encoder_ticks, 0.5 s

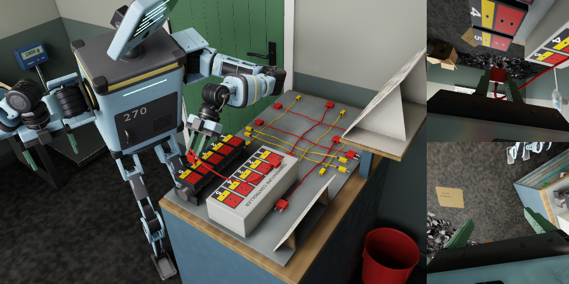R joints 138 77 -80 125 -63 115 -126, 321 -367 310, 0 0 -100, 0 100 0, 110. L joints 95 39 -68 124 76 -63 13, 443 15 198, 25 -66 -71, 94 35 1, 31. Torso joints 449. Base. Camera 1303 -342 936, -71 36 -60, 52 85 -11
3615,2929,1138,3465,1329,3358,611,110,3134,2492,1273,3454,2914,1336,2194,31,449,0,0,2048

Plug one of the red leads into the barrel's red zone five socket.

3615,2930,1138,3465,1329,3357,610,110,3085,2484,1245,3446,2864,1369,2171,18,450,0,0,2048
